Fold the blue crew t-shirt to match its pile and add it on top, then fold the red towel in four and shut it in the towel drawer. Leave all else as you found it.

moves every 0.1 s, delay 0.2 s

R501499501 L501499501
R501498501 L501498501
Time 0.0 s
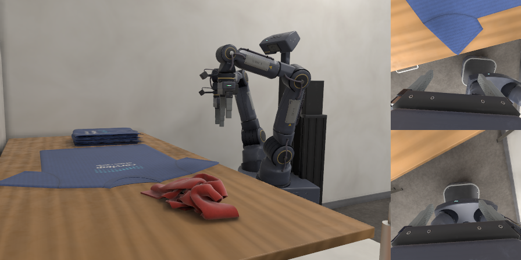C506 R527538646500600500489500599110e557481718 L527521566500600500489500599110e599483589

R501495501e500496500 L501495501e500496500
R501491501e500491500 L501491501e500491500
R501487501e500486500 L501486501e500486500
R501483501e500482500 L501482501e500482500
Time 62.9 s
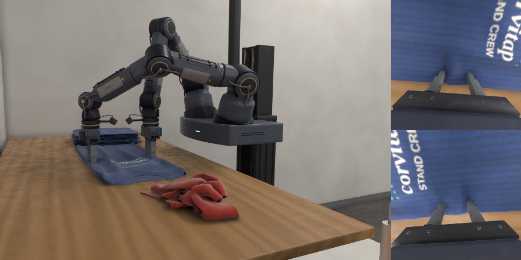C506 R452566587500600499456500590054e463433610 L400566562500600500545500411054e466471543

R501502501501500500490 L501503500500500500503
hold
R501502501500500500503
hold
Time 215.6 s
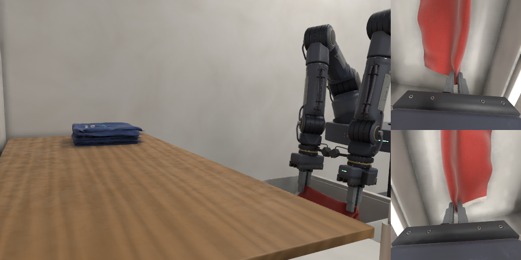C506 R591581527491600496410490457008e607449555 L613581482491600496590510543008e638447497

R502478501504500493500 L501478501504500493500e503489511
R502477501504500492500 L501477501504500492500
R501478501504500491500 L502478501504500492500
R502477501504500491500 L501477501504500492500
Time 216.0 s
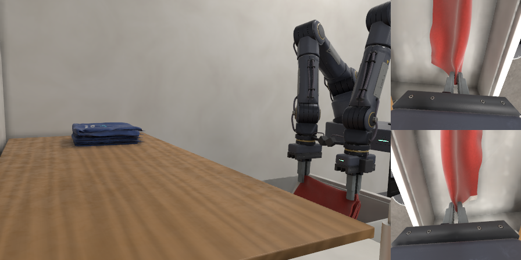C506 R591571527501600501410501456008e601445565 L613572482501600501590499544008e640442502

R502478501504500491500 L502477500504500491500
R503479501504500490500 L503479501504500490500
R504483502505500490500 L504483502504500490500
R504485503505500489500 L504486502505500490500
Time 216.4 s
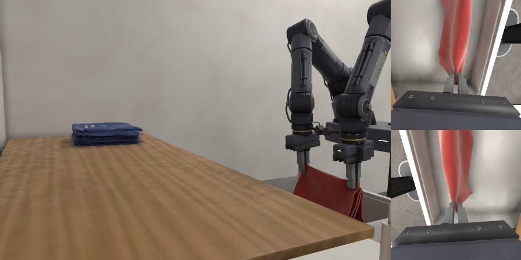C506 R592563527513599506411514457008e597443571 L614563482513599506589486543008e641439503

R506488503505500489500 L505488503505500490500
R507490503505500490500 L507490503505500490500
R507493503505500491500 L507492504504501491500
R506494503504500492500 L506495503504500492500
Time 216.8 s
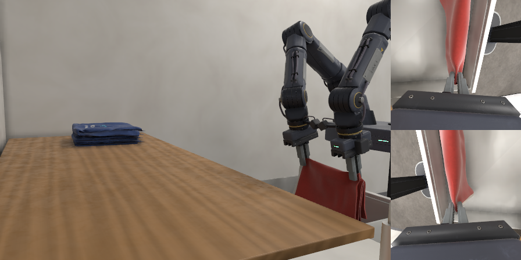C506 R594558528527596513414530458008e594445573 L615558483527596513586471542007e640440503

R505497503503500494500 L505497503503500494500
R504498502502500496500 L504498502502500496500
R503499502
R502499501501500499500
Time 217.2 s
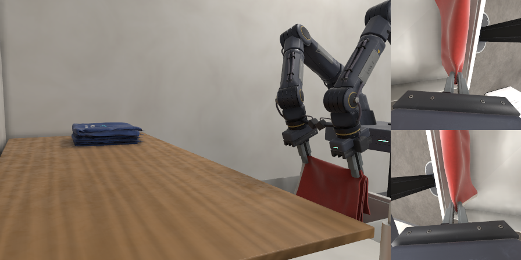C506 R595556529535592517417538460008e593448573 L617556484535592517583461540007e639442502

hold
hold
hold
hold
